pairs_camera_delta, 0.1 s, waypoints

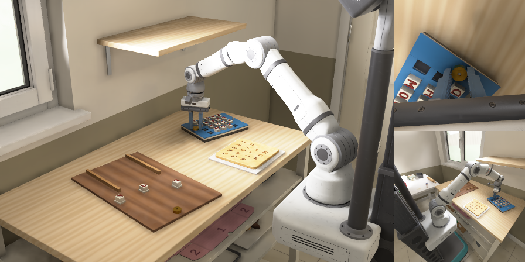R -4 -21 2036, 1 91 41, -97 -9 22, 26. Base. Camera 834, 0 -92 -40

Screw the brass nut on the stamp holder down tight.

position x=-1 y=+1 z=+0 rotation rx=+0.8 ry=+36.9 rz=+16.0 grip=-25
